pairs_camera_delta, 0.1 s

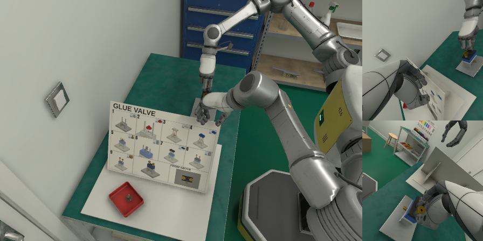R 123 -159 1187, -2 65 76, -22 74 -63, 17, tips 15 32 134, 26 65 135, 6 65 135, -11 46 60. L 104 -2 848, -2 65 76, 86 41 -32, 24, tips 15 -30 134, 25 -71 135, 6 -71 135, -11 -72 131. Base. Camera 963, 2 -64 -77

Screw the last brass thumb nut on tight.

R: position x=-1 y=+1 z=+0 rotation rx=+0.0 ry=-0.4 rz=-0.2 grip=-15 thumb thumb_x=-1 thumb_y=+13 thumb_z=-3 index index_x=-1 index_y=-6 index_z=-2 middle middle_x=+0 middle_y=-4 middle_z=-1 ring ring_x=+0 ring_y=+0 ring_z=+0 | L: position x=+0 y=+0 z=+0 rotation rx=+0.1 ry=+0.0 rz=+0.0 grip=-1 thumb thumb_x=+0 thumb_y=+0 thumb_z=+0 index index_x=+0 index_y=+0 index_z=+0 ring ring_x=+0 ring_y=+1 ring_z=+0 | base forward=+0 left=+0 turn_left=+0.0
